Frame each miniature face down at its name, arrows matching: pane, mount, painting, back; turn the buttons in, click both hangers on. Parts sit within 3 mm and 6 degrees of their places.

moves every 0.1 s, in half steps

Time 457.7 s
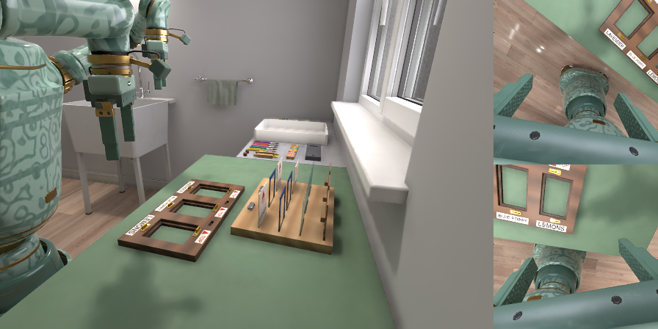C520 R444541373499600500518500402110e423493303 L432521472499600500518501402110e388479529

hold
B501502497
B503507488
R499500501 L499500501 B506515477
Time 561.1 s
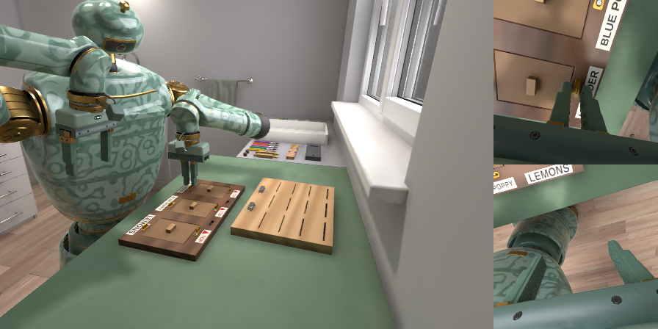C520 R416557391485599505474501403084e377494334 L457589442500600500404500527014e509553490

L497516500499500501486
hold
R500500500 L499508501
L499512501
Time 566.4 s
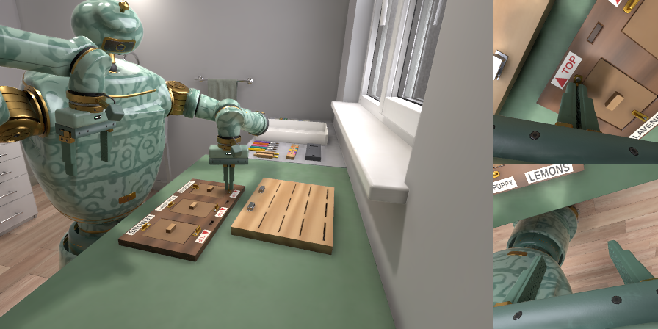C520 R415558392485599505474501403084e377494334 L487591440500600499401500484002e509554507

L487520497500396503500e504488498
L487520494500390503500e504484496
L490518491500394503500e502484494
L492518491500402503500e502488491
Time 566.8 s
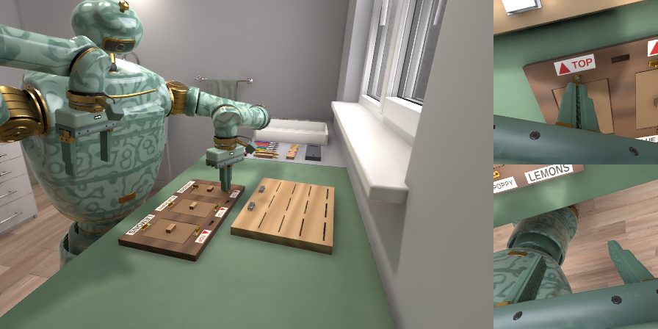C520 R415557392485599505474501403084e377494334 L484591439500600499441499419002e511548506

L495518490501418501500e502492491
L497518492501436501500
L498516496499464501500
L499514499499486501500
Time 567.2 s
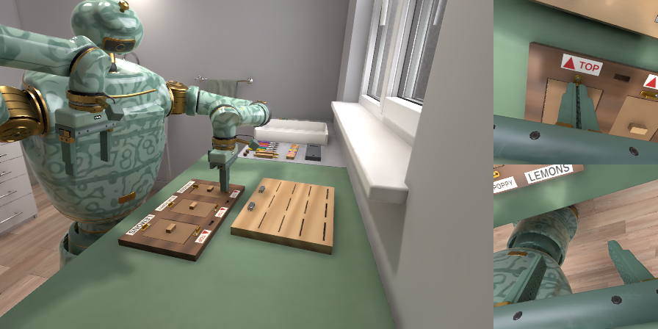C520 R415557392485599505474501403084e377494334 L484591438500600499475499403002e511544505

L499510499499498501500
L500506500501502501512
hold
hold
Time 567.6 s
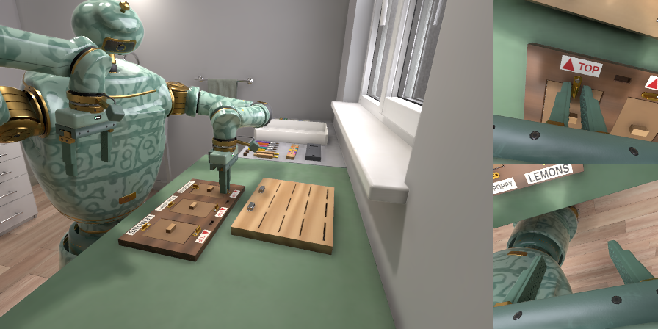C520 R416558391485599505474501403084e377494334 L484592438499600500474500404014e511544505

hold
L499496499
L498482496500506500500
L498470493500516500500
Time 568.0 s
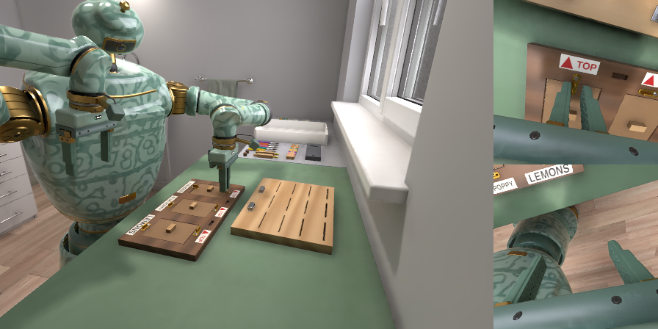C520 R416557391485599505474501403084e377494334 L484590437499600500472500404014e512543504

L496478478500544500503
L493492459500572500500e497522455
L494500449500590500500e491534444
L491500447500596500500e488534441
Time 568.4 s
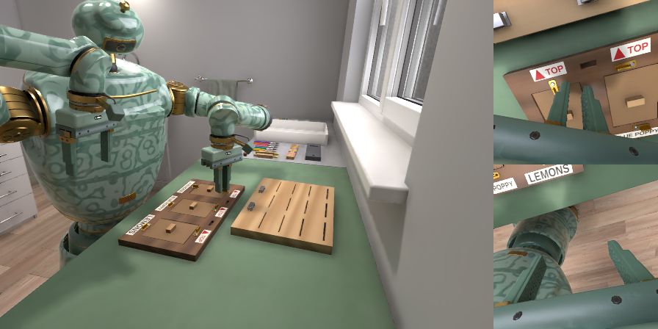C520 R416557391485599505474501403084e377494334 L483587428499600500425499434017e511546496

L491500447499598499500e485532441
L493500448499598499500e482534442
L494500449500594500500e480530445
L493500454500584500500e483514453
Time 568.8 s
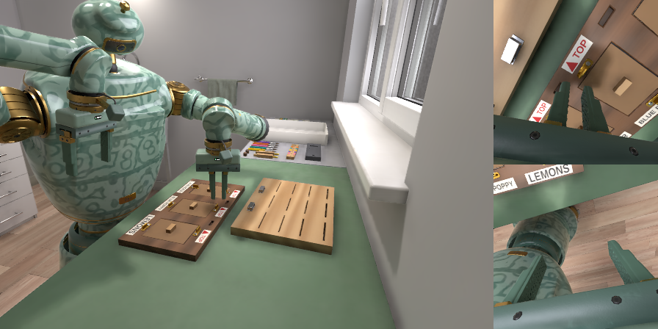C520 R416557391485599505474501403084e377494334 L481587417499600500400499500017e507552483

L494498468499562499500
L496498480499540499500
L498500490499520499500
hold
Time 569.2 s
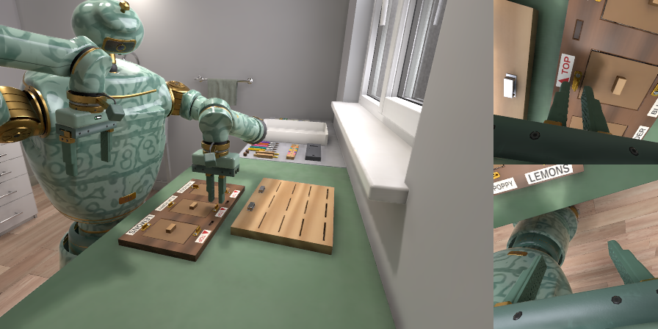C520 R416558391485599505474501403084e377494334 L481587413499600500403499526017e505554478

hold
hold
L500508500
L500518500500498500497
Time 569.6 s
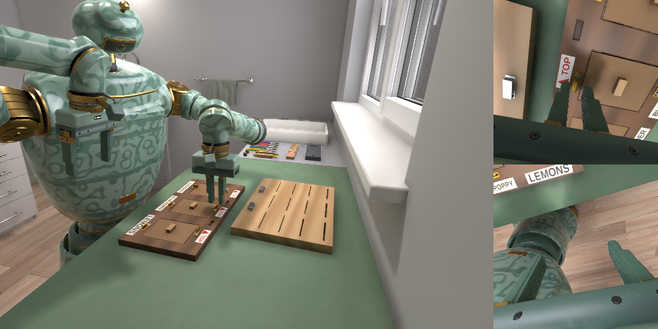C520 R416557391485599505474501403084e377494334 L481589413500600500403500526017e505554478

L499522501
L499518501500498500485
L499510501
hold
L500512500
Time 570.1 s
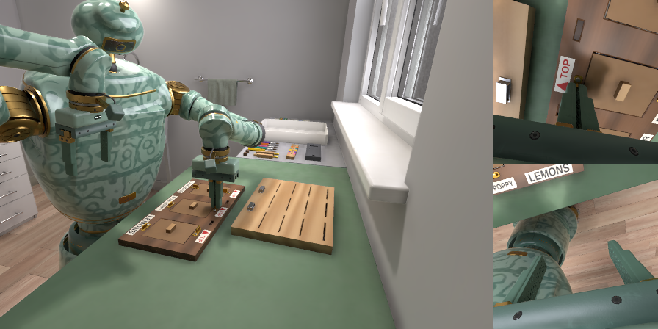C520 R416557391485599505474501403084e377494334 L481591413500600500403500525002e504557478

L500516500500496500500
L497518500499476501500
L494518500499450501500e500504506
L492518501499426501500e503496503
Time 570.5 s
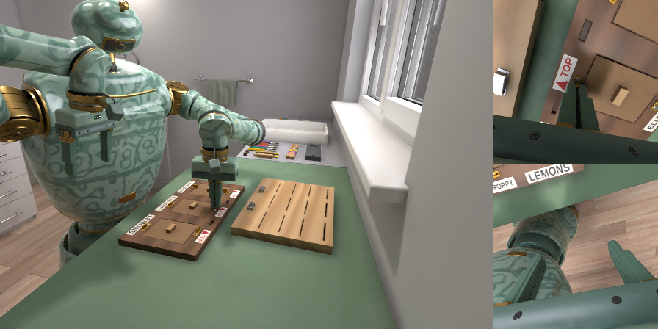C520 R415557392485599505474501403084e377494334 L480591413500600499400500507002e505555479

L490518499500410500500e504488501
L490518496500398503500e506482500
L490518494500392503500e505480497
L491518492501394501500e504478493
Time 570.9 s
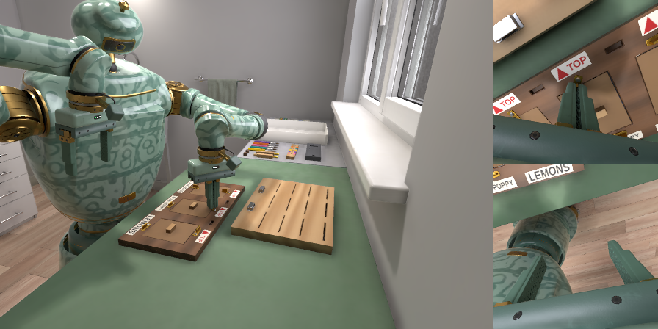C520 R415557392485599505474501403084e377494334 L478591412499600499421499439002e507549478

L492518491501402501500e501480493
L495516490499418501500e500486494
L498516493499436501500e501494496
L500514494500462500500
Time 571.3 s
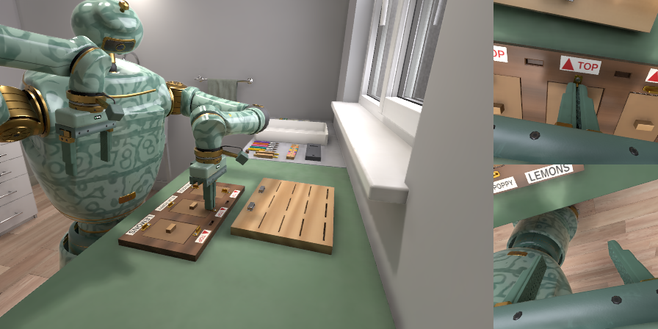C520 R415558392485599505474501403084e377494334 L476591411500600499471499404002e507543476

L500512497
L500508500501500501500
L500506500499504501512
L500504500
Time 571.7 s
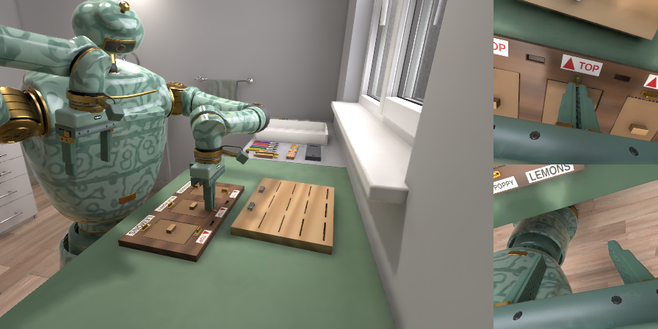C520 R415557391485599505474501403084e377494334 L476591410500600499474499403009e507543476

hold
hold
L499496501
L496482502500506500500
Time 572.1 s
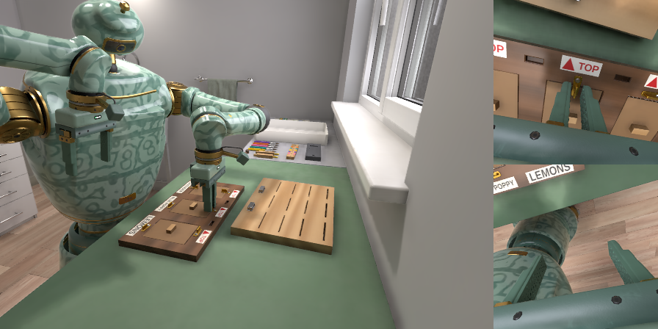C520 R416557391485599505474501403084e377494334 L476591410499600499474499403014e507543477

L490470502500516500500
L472478505501544499500
L455492506503572500503e490516481
L445498508503590500500e486530477
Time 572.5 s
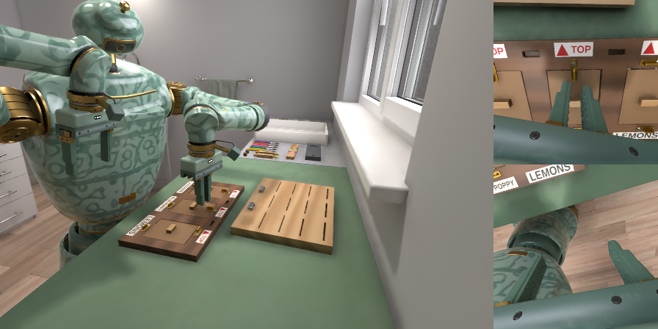C520 R416557391485599505474501403084e377494334 L471587411499600500445499417017e507542474

L441502509500596500500e483530474
L440500508500596500500e481528473
L440500508501598499500e478528470
L445500508501592499500e478526470
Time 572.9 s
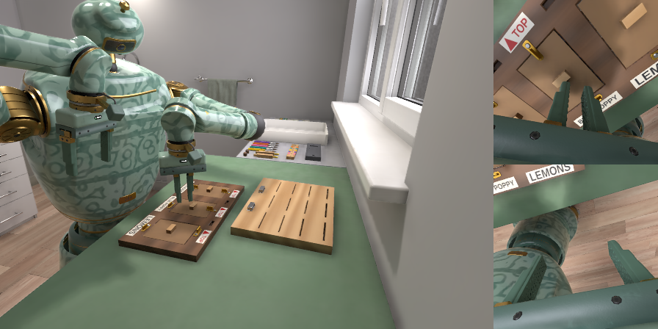C520 R416557391485599505474501403084e377494334 L458587413500600500403500476017e503549468

L451500507501582501500e480524474
L462500507501562501500e484518478
L475500504500540500500e489512485
L487500502500520500500e494506492
